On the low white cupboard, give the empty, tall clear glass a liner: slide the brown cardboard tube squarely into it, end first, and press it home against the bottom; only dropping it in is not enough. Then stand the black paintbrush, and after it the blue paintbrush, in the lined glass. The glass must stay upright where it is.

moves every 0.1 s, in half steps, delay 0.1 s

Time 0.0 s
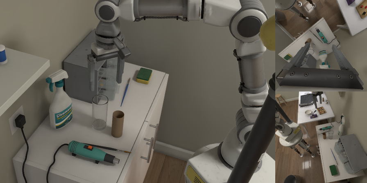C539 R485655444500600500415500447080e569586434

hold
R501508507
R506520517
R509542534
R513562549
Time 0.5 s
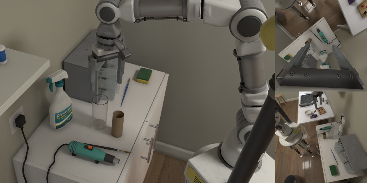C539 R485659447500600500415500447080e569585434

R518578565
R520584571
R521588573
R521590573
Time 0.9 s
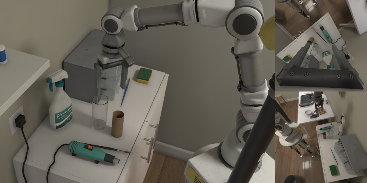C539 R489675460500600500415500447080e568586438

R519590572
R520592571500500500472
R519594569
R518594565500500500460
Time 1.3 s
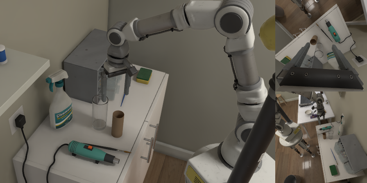C539 R493693474500600499415500447065e562590444

R516594561501500501460
R515592556501500501460
R513578547500500500472
R509556534
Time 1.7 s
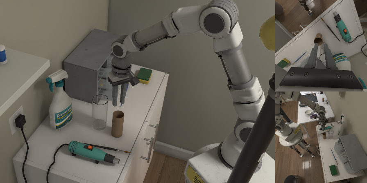C539 R496711485500600499415500447007e555596452

R504532518
R501514507
hold
hold
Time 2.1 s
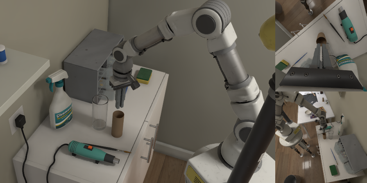C539 R496715487500600499415500447006e554597454

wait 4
R500514500
R501530499
R501552499
R500562497
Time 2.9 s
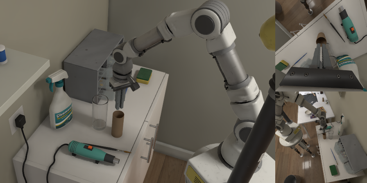C539 R497719487500600500415500447006e551599456

R500562497
R500552497
R500538500
R499524501
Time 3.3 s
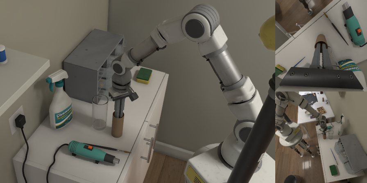C539 R496730487500600499415500447006e546604458

R500512500
R499504499501500501517
hold
hold
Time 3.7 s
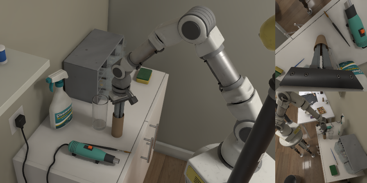C539 R496732487500600500415500447019e546605458

hold
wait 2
R500482500
R500460500
R500430500
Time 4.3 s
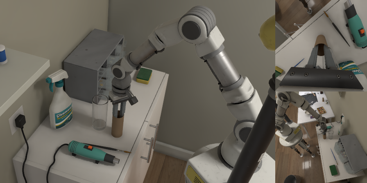C539 R496729487500600500415500447019e547603457

R500408500
R499390501
R499382501
R500380500
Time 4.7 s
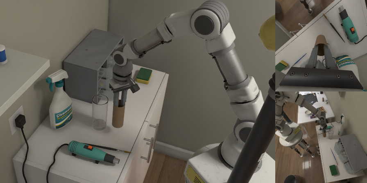C539 R496712487499600500415500447019e556595452

R494382503
R475394514
R448418527
R425462539
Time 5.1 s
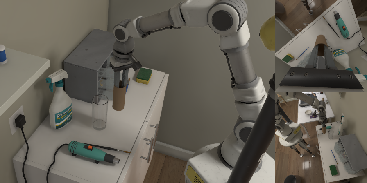C539 R492688489499600500415500447019e561592450

R417502542
R430524535
R451524525
R476514513
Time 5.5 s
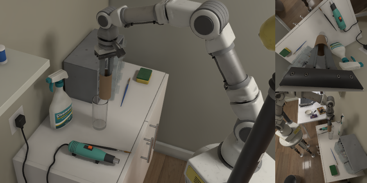C539 R479689496500600500415500447019e549601456

hold
R499500501
hold
hold
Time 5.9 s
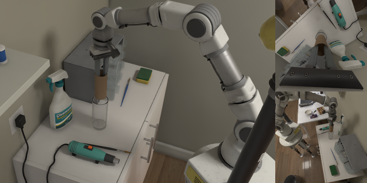C539 R477690497500600500415500447019e548602457

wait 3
R500516500
R500534500
R500558500
R499570499
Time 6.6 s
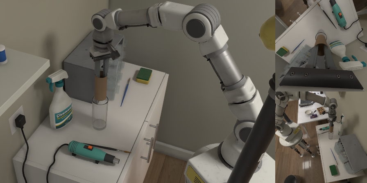C539 R477694497500600500415500447019e547603457

R499576499
R501574499
R501566499
R500558500
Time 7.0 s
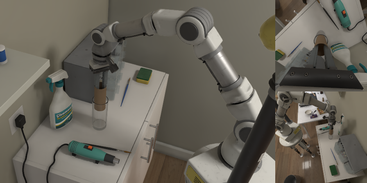C539 R477709497500600500415500447019e543607459

R500552500
R500550500
R500552500
R500562500
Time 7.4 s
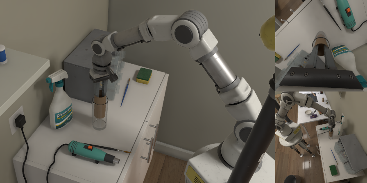C539 R477718497499600500415500447019e540611461

R500562500
R500562500
R500558500
R500550500
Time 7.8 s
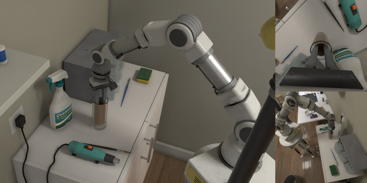C539 R477728497500600500415500447019e537615463

R501534499
hold
hold
hold
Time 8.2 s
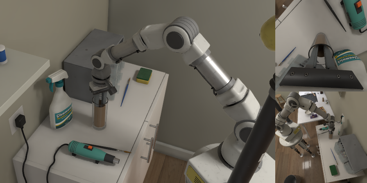C539 R477731497499600501415500447019e537616463

R503526497
R501530499
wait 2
R503514497
R503502497499500499491
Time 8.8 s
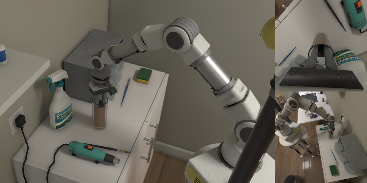C539 R477731497499600501415500447019e536616463

R503498497499500499491
R501498499
hold
hold
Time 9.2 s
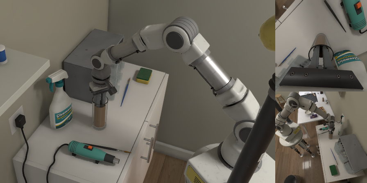C539 R477731497500600500415500447010e537616463

hold
R499482501
R500460500500500500503
R500426500
R500408497500498500500
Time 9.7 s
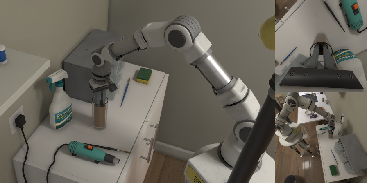C539 R477724497500600500415500447013e539613462

R507410487500492500500
R515434470500482500500
R525478454500472500500
R531516443499462499500
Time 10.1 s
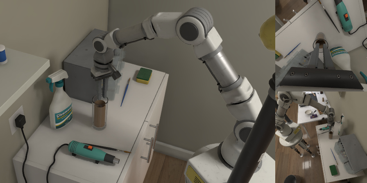C539 R480710492499600500421500438013e546604458

R535542436499458499500
R535548436500456500503
R533554437500458500500
R531556443500458500500
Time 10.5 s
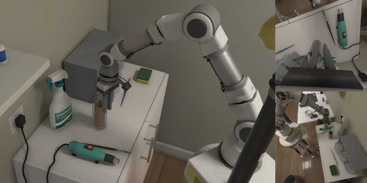C539 R486719480500600500442500419016e548602455

R528562446500458500500
R528564452500458500505
R525564452500458500500
R524562456500462500500
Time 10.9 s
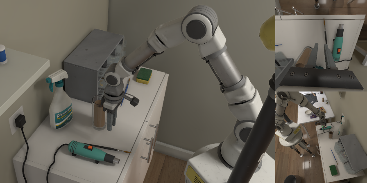C539 R492732469500600500468500405021e546603455

R518548464500470500500
R512534476500478500500
R506516489
R504508496
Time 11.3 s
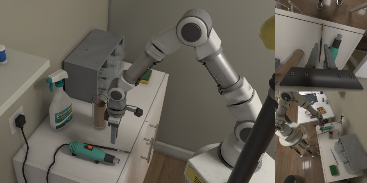C539 R494739464500600500484500401021e543606455

hold
hold
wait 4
R500516500
R499536501
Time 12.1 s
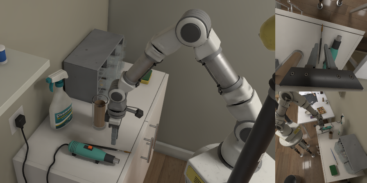C539 R495740464500600500483500401021e543606455

R499556501
R500562503
R501550501
R500534500
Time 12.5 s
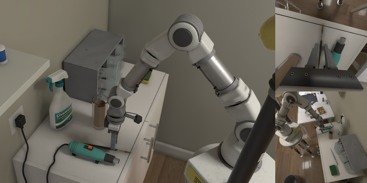C539 R494750464500600500483500401021e537613457

R499516499500500500500
R500508500
hold
hold
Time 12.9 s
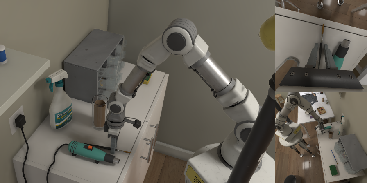C539 R494753464500600500483500401021e535615457

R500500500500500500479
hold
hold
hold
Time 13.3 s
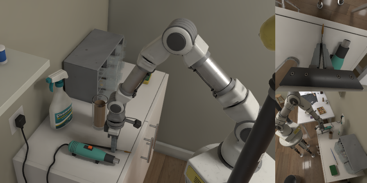C539 R494753464500600500483500401008e535615457

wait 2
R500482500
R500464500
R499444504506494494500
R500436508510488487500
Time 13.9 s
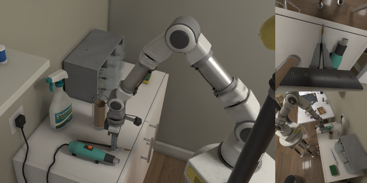C539 R495747465501600501484501401008e538611456

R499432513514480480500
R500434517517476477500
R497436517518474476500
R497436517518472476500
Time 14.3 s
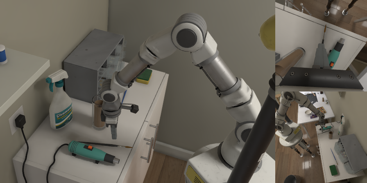C539 R494732468516598514503514401000e540606449

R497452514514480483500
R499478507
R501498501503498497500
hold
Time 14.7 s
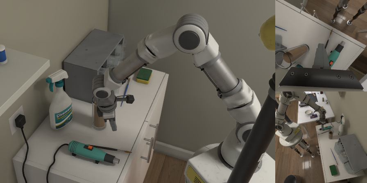C539 R494728469520596520510518402000e540605446

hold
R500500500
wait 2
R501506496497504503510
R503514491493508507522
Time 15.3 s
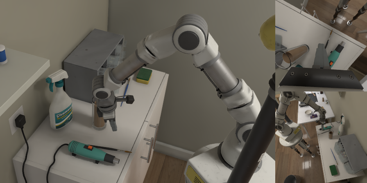C539 R494728469520596520510518402003e540606446

R506524486487514516500
R504534482483518520500
R503540480480520523500
R503540483482520521500
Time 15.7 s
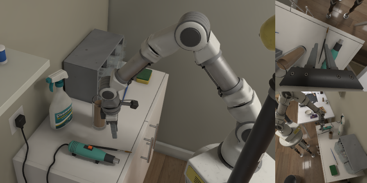C539 R495734466510599508497509400022e542605450

R503530489485516519500
R501520493490512513500
R499510496
R500504497497504503500
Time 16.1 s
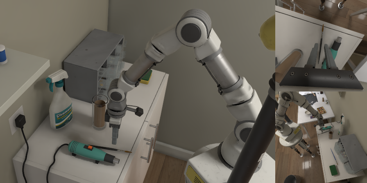C539 R495739464501600500488501401022e543605455

hold
hold
hold
hold
hold
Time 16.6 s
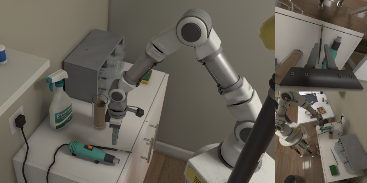C539 R495739464500600500487500401022e543605455

hold
R500518500
R500538500
R499556501
R499560501
R500552500
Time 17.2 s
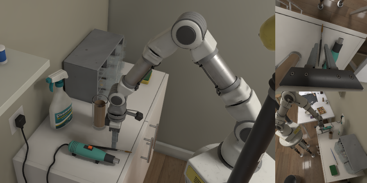C539 R495747464500600500487500401022e538611457

R500536500
R500516500
R500506500
hold
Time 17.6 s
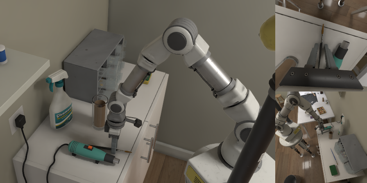C539 R495753464500600500487500401022e535614457

R500500500500502500478
hold
hold
hold
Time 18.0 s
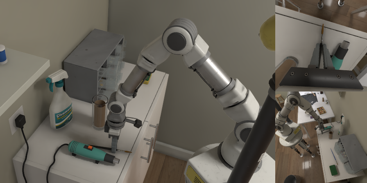C539 R495753464500600500486500401008e535614457

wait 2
R500482503
R501462507
R500436514501498499500
R500420517504494496500
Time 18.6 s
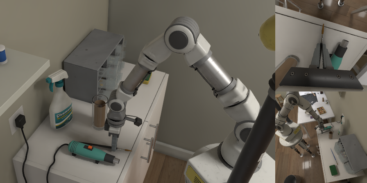C539 R495748465500600500487500401008e539610457

R499422518510486487500
R500436517515478481500
R497446517518474476500
R497446517520474474500
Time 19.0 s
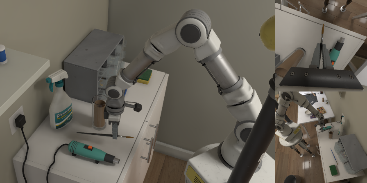C539 R495734468508599507498508400008e542605451

R496446518522472474500
R496446518521472476500
R496446518521472476500
R496446518520474474500
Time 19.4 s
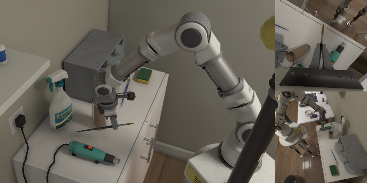C539 R494723472522595524518520404008e541604445

R495444517521474476500
R496444518521472476500
R493444518521472476500
R493444518520474474500
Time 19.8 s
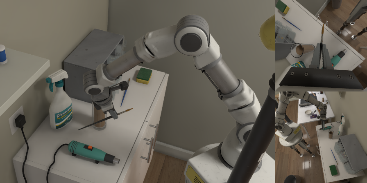C539 R493712475531586541540528412008e540604440

R493444518520474474500
R493444518520472474500
R492444520521472476500
R489446523521472476500
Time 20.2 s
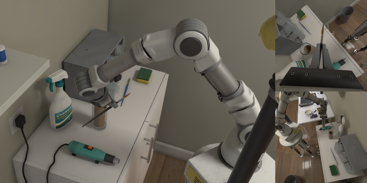C539 R492701479535574558560530426008e539605436

R488448524521472476500
R486450526521472476500
R485452527521472476500
R483454528521474476500
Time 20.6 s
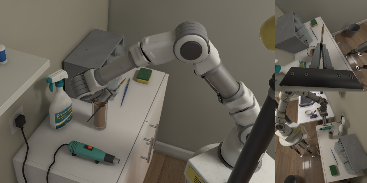C539 R489691484533559574577528443008e538605432

R482456530520474474500
R481458531520472474500
R478460534521472476500
R478462537521472476500
